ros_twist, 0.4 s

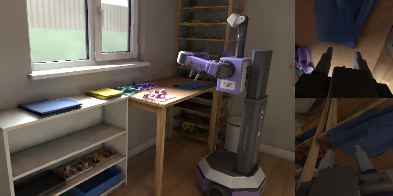R 378 -447 902, 35 -12 -93, 32 95 -1, 54. L 450 -57 893, 43 2 -90, -90 6 -42, 54. Base. Camera -583 1818 1243, 62 -75 -25, -76 -64 3

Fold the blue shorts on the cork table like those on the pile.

right_twist: {linear: {x: 0.030, y: -0.013, z: -0.023}, angular: {x: 0.01, y: -0.01, z: -0.55}}
right_gripper: {position: 0.037}
left_twist: {linear: {x: 0.005, y: -0.013, z: -0.018}, angular: {x: -0.11, y: 0.17, z: 0.00}}
left_gripper: {position: 0.042}
cmd_vel: {linear: {x: 0.000, y: 0.000}, angular: {z: 0.000}}
